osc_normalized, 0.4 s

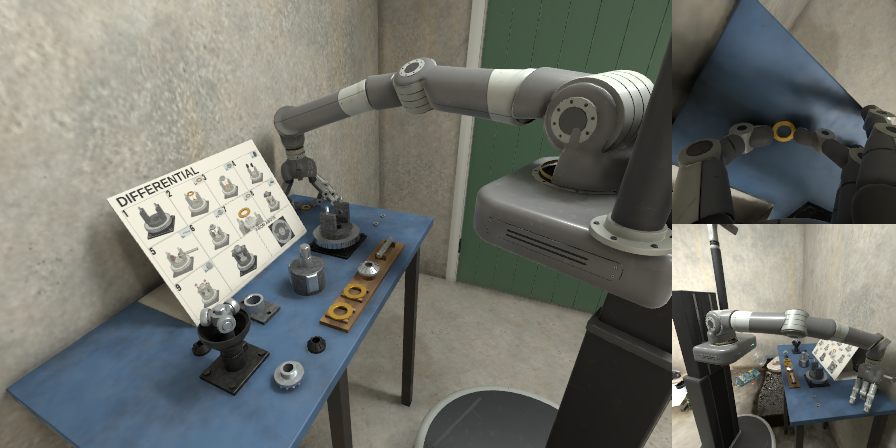R 785 111 5, -3 -6 -100, -50 -86 7, 23, tips 0 -25 157, 30 106 170, 0 22 160, -30 108 170. Base. Camera -151 677 520, 71 -52 -47, -62 -78 -7

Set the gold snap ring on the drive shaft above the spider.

[-0.015, -0.004, 0.116, -0.007, -0.005, 0.012, 0.89, 0.000, 0.000, 0.000, 0.000, 0.000, 0.000, 0.000, -0.007, -0.002, 0.000, -0.011, 0.004, 0.000, 0.000, 0.000]
